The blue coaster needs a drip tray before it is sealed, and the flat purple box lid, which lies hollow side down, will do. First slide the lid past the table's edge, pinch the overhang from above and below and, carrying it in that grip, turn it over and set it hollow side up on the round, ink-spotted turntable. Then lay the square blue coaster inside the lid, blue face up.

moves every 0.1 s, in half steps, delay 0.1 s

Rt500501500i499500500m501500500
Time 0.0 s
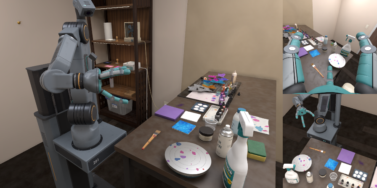C523 R484553409598507516513535407142t500418647i571541647m429541647e424512468

R506508511498498502500t500512500i490494500m510494500
R515522533491494503500t500510501i493496501m507496501
R525532550483488505500t500507502i490494503m510494503
R528536557475482506500t500500499i498499499m502499499
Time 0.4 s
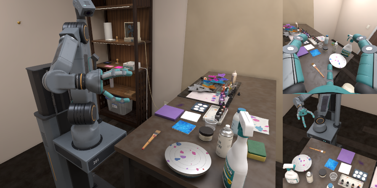C523 R485556412598509518514532406129t500428647i563536648m437536648e423513469

R528536557468478509500
R526534555464476511500t500500499
R526532553464476511500t500502500i498499500m502499500
R526532553464476511500t500515502i482490502m518490502
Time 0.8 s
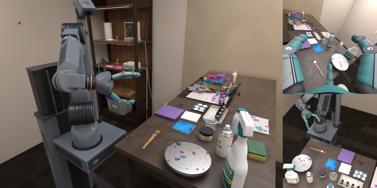C523 R490562423594518528525515404126t500428647i561535647m439535647e419514473

R526534553464474511500t500502500i498499500m502499500
R524532552464474511500t500498499i504502499m496502499
R524532552464474511500
R526532553462476510500
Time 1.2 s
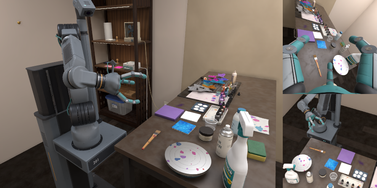C523 R495569433588531537540496408118t500432647i557533647m443533647e413514474

R526532553462476510500
R526532553464476511500
R526532553464476511500
R526532555464476511500
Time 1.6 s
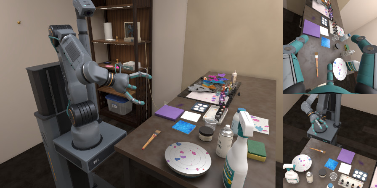C523 R499575442579546540554479418122t500431647i560535647m440535647e404515473

R526532555464476511500
R526532555464476511500
R526532553464476511500
R526534555464474511500
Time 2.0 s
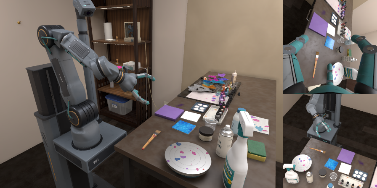C523 R504582452570560540567466434122t500430647i560535647m440535647e397515464

R528532555464474511500
R528532555464476511500
R528532555464476511500
R526532557464476511500
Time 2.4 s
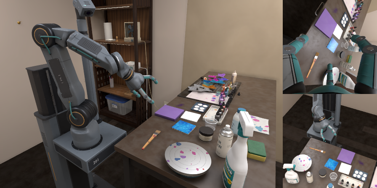C523 R508588462559573534578459453123t500430647i560535647m440535647e398514453

R528532557464474511500
R528532557464474509500
R528532557464474509500
R528532557464476509500
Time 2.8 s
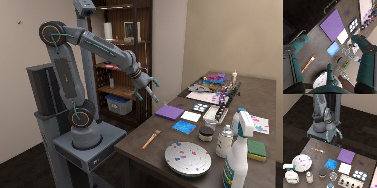C523 R513594472549583525587456476123t500430647i560535647m440535647e409511447

R528532557464476511500
R528534557464476511500
R526534557464476511500
R526534557466476511500
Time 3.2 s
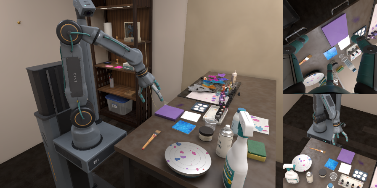C523 R518601482541591512591459499123t500430647i560535647m440535647e424510448

R526534557466474511500
R526534557464474511500
R526536555464474509500
R524538554464476509500
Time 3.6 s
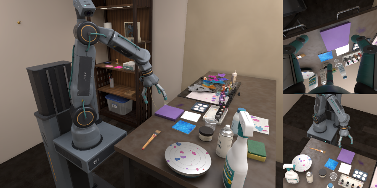C523 R522607492533594497592468522123t500430647i560535647m440535647e439512457

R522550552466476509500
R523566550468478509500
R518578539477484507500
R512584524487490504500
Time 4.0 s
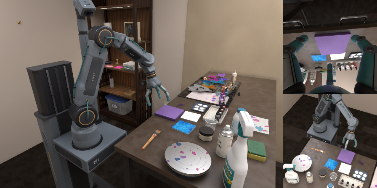C523 R526617501529594482589480540123t500430647i560535647m440535647e452517469

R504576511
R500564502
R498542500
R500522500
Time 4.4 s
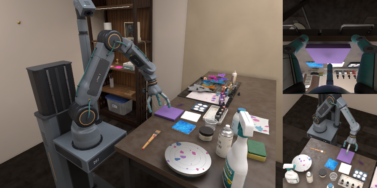C523 R528630503528594479588483544123t500430647i560535647m440535647e461522477

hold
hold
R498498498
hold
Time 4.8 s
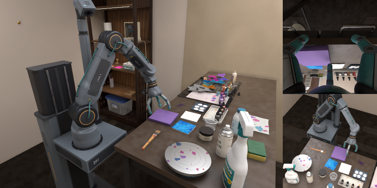C523 R528632503529594480588482544123t500430647i560535647m440535647e462523478

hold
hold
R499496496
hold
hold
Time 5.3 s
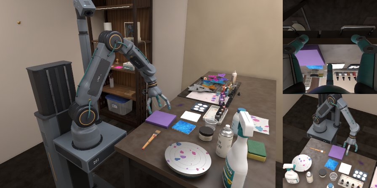C523 R527632503529594480588482544123t500430647i560535647m440535647e462523478

hold
R497498495t500501500i499499500m501499500
R485498479
R470498461t500501500
R456496443
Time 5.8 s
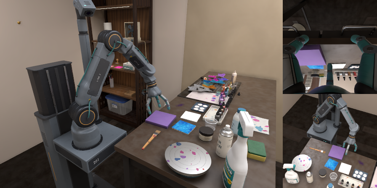C523 R526632501529594480588482544121t500431647i559534647m441534647e461523477

R448496431502500502500
R448498431
R451498436
R461498450500500502500
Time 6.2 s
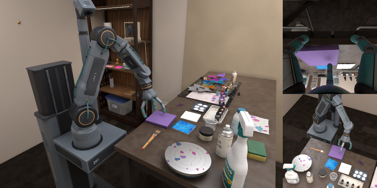C523 R517632490528594481588483544120t500431647i559534647m441534647e455518470

R470498461
R482498475
hold
hold
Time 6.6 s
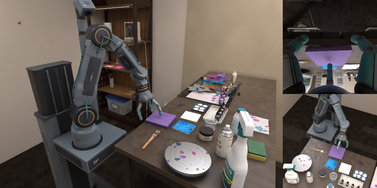C523 R512632484528594481588483544120t500431647i559534647m441534647e450516466

hold
hold
R500510500
R498520500
R498526500
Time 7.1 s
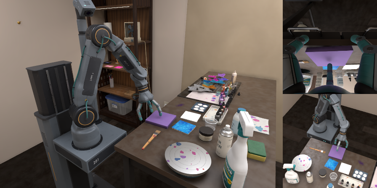C523 R512633484527594480588483544120t500431647i559534647m441534647e450516466

R498524498
R500516498502500500500
hold
Rm503499501
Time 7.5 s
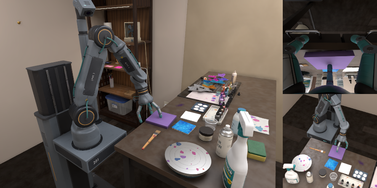C523 R512636484528594480588483544122t500431647i559534647m438535646e453517468

hold
Rm504498501
R500504498m505498501
R496502501
R487502506m506498502
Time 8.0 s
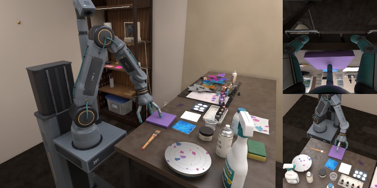C523 R512636484528594480588482543122t500432647i559534647m438535646e453517468

R476500514m507497502
R464500521
R460500526m509495502
R458502526m509495502
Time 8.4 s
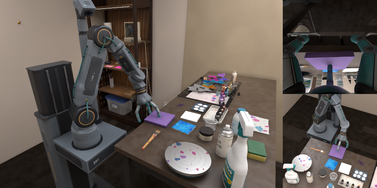C523 R509636486528594481588483543123t500432647i559534647m438536646e451516468

R464502523m510495502
R473500516m510494503
R485486508
R493474503m510494503
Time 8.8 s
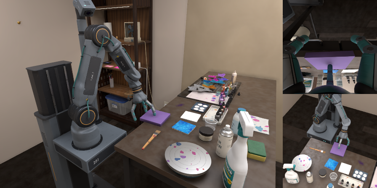C523 R503636491528594480588483544122t500432647i559534647m439536646e448516470

R496476499m509495502
Rm501499500
Rm495502498
R500496498m493503498
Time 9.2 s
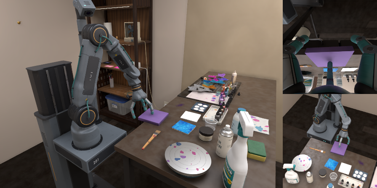C523 R502632491527594481588483543115t500432647i559534647m448530649e445515468

hold
Rm497502499
R498498500500502498500t500508500i495497500m505498500
R496488501498508490500t500514500i490494500m510494500
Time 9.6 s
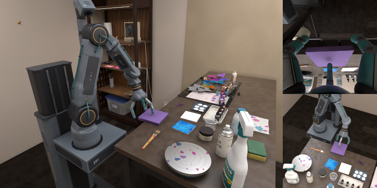C523 R502632491527594481589483543119t500432647i559534647m442533647e445515468

R491478503497514477500t500512500i490494500m510494500
R489474504495520467500i490494500m510494500
R489478504496524463500t500503500i490494500m510494500
R491484507494526461500t500503500i490494500m510494500
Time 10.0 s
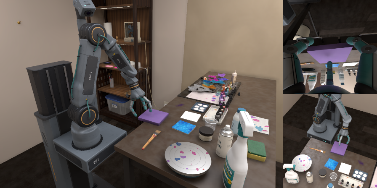C523 R501629492536591477589474537094t500445647i549528647m452527647e442514468

R491488507494528463500t500506500i489495500m510494500
R491490507494530463500t500508500i490495500m504498500
R493494505494530463500t500511500i495498500m505498500
R493496505492530462500t500508500i499500500m501500500
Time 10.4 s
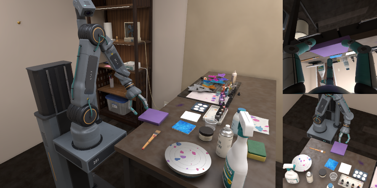C523 R500627493550579466586455524073t500451647i536521647m463521647e441515473

R493500505490530462500t500506499i490494498m512493498
R493502505490530462500t500504500i498499500m502498500
R495504505490528462500t500509498i490494497m510494497
R495504505488526462500t500502501i503502501m497502501
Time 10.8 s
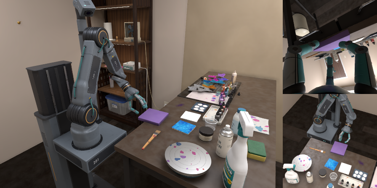C523 R499626494560564452577437512056t500460646i529517646m470517646e442520485

R495508505488526462500
R495510503486524459500t500497501
R496512501486520459500m498501500
R496512501486516457500
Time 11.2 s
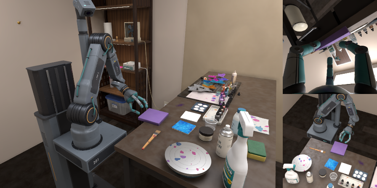C523 R499627494564545438562422506058t500462647i532519647m468519647e445528500

R498514500486514457500
R500516500485512455500
R502516498485510453500
R505516497487506453500
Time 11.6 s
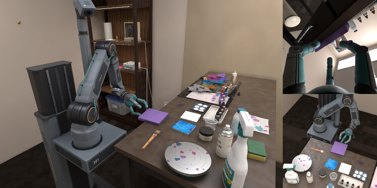C523 R498629495566522428540409508059t500462647i532519647m467519646e448540515

R507514493489504454500
R509514491489504454500
R512512488489504454500
R517510484491506454500
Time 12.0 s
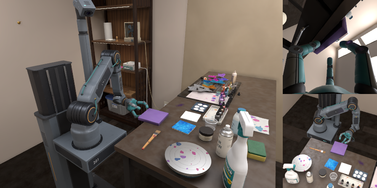C523 R499631494566498425513402515059t500462647i532519647m467519646e452555525

R519508481493508454500
R523504479495506467500
R523500479497502479500
R517498484
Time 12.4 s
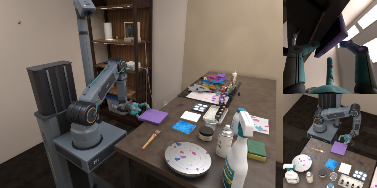C523 R502632491560477423488403520059t500462647i532519647m467519646e461568530

R508498489
hold
hold
hold
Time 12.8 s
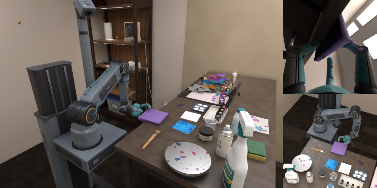C523 R504632489559474423484403520059t500462647i532519647m467519646e463570529

Rt500505500i495497500m504498500
hold
Rt500505500i495497500m504498500
Rt500505500i495497500m504498500
Rt500505500i495497500m504498500
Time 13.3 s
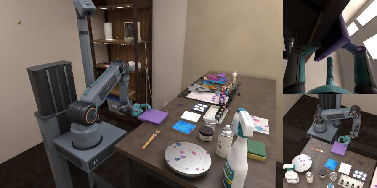C523 R504632489559474423484403520050t500467647i528517647m471517646e463569529

Rt500505500i495497500m504498500
Rt500505500i495497500m504497500
Rt500505500i495497500m504497500
Rt500505500i495497500m504497500
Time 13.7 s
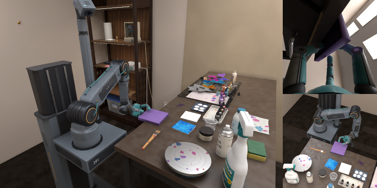C523 R504632489559474423484403520038t500473647i522513647m475514646e463569529

Rt500505500i495497500m504498500
Rt500505500i495497500m504498500
Rt500505500i495497500m504498500
Rt500505500i495497500m504498500
